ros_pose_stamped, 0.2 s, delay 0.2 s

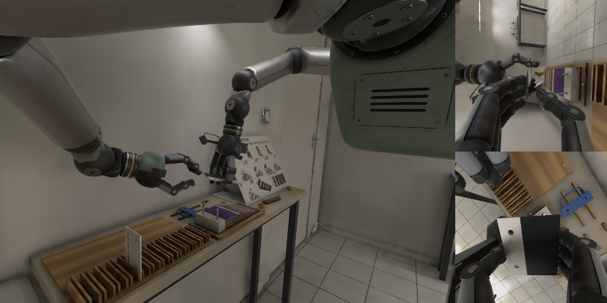R 465 -19 974, 4 20 -98, 85 -52 -7, 56, tips 0 -43 145, 23 30 146, 0 30 146, -23 30 146. L 486 90 1008, -29 -92 -26, 6 25 -97, 16, tips 0 18 145, 23 -16 147, 0 -16 147, -23 -16 147. Base. Camera 28 496 1166, 63 -77 -14, -77 -64 5
right_pose: {position: {x: 0.4651, y: -0.0192, z: 0.9740}, orientation: {x: -0.869, y: -0.484, z: -0.065, w: 0.079}}
right_gripper: {position: 0.0558}
right_thumb: {thumb_x: 0.0000, thumb_y: -0.0433, thumb_z: 0.1446}
right_index: {index_x: 0.0230, index_y: 0.0302, index_z: 0.1456}
right_middle: {middle_x: 0.0000, middle_y: 0.0301, middle_z: 0.1458}
right_ring: {ring_x: -0.0230, ring_y: 0.0300, ring_z: 0.1456}
left_pose: {position: {x: 0.4864, y: 0.0900, z: 1.0076}, orientation: {x: -0.112, y: -0.786, z: 0.600, w: 0.099}}
left_gripper: {position: 0.0165}
left_thumb: {thumb_x: 0.0000, thumb_y: 0.0179, thumb_z: 0.1449}
left_index: {index_x: 0.0230, index_y: -0.0161, index_z: 0.1469}
left_middle: {middle_x: 0.0000, middle_y: -0.0163, middle_z: 0.1469}
left_ring: {ring_x: -0.0230, ring_y: -0.0163, ring_z: 0.1466}
base: {forward: 0.0000, left: 0.0000, turn_left: 0.000}

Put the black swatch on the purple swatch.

right_pose: {position: {x: 0.4704, y: -0.0186, z: 0.9611}, orientation: {x: -0.935, y: -0.346, z: -0.047, w: 0.067}}
right_gripper: {position: 0.0408}
right_thumb: {thumb_x: 0.0000, thumb_y: -0.0246, thumb_z: 0.1419}
right_index: {index_x: 0.0230, index_y: 0.0208, index_z: 0.1443}
right_middle: {middle_x: 0.0000, middle_y: 0.0205, middle_z: 0.1440}
right_ring: {ring_x: -0.0230, ring_y: 0.0206, ring_z: 0.1443}
left_pose: {position: {x: 0.4795, y: 0.1335, z: 0.9980}, orientation: {x: -0.089, y: -0.873, z: 0.472, w: 0.079}}
left_gripper: {position: 0.0168}
left_thumb: {thumb_x: 0.0000, thumb_y: 0.0178, thumb_z: 0.1447}
left_index: {index_x: 0.0230, index_y: -0.0154, index_z: 0.1469}
left_middle: {middle_x: 0.0000, middle_y: -0.0164, middle_z: 0.1468}
left_ring: {ring_x: -0.0230, ring_y: -0.0157, ring_z: 0.1467}
